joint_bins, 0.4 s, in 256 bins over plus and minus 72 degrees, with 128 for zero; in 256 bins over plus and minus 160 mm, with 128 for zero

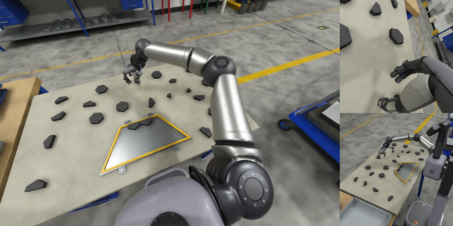R joints 106 26 71 70 -62 -51 -18, 605 -9 52, -3 -3 -100, 58 81 -4, 39, tips 13 14 105, 20 65 106, 5 66 105, -8 34 55. Torso joints 673. Base. Head -21 58. Camera 116 -26 471, 50 -19 -85, -36 -93 0

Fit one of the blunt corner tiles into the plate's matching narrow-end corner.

123 117 127 102 132 128 125 130 128 127 128 128 129 128 128 128 128 128 128 128 128 128 128 128 128 128
